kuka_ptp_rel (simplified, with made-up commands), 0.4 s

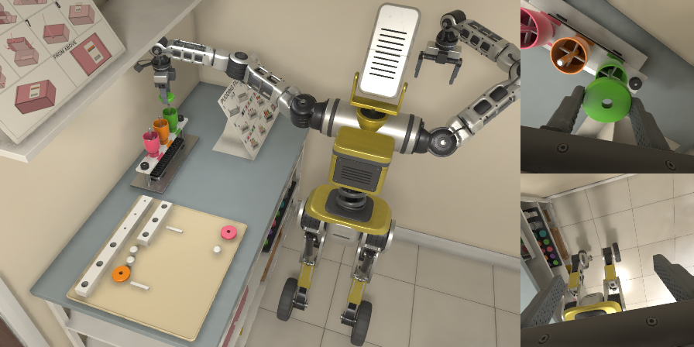R joints 144 40 -112 101 -48 98 -124, 367 -171 414, 0 0 -100, 0 -100 0, 110. L joints 112 63 64 43 -92 -102 1, 87 770 280, 0 0 -100, 94 34 0, 56. Torso joints 424. Base. Camera -1131 -26 1250, 68 23 -70, 34 -94 2

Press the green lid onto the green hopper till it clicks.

R: PTP_REL {A1 -0.03, A2 -0.06, A3 -0.01, A4 -0.06, A5 0.00, A6 -0.01, A7 -0.01}
L: PTP_REL {A1 0.00, A2 0.03, A3 0.02, A4 -0.11, A5 0.00, A6 0.02, A7 0.08}
L: GRIP(46.5)
SET_base({forward 35.1, left 0.0, turn_left 0.08})
